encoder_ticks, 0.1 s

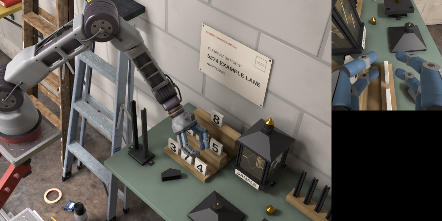R joints 38 50 105 -101 42 -122, 638 -533 140, -6 -78 -62, -100 7 0, 31, tips 18 -24 146, 18 23 146, -18 23 146, -18 -23 146. Torso joints 517. Camera -203 -1189 1373, 51 50 -70, 70 -71 0
2480,2617,3238,898,2520,656,31,18,-24,146,18,23,146,-18,23,146,-18,-23,146,517

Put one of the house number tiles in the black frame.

2488,2650,3229,823,2512,695,31,18,-24,146,18,24,147,-18,24,147,-18,-24,147,517
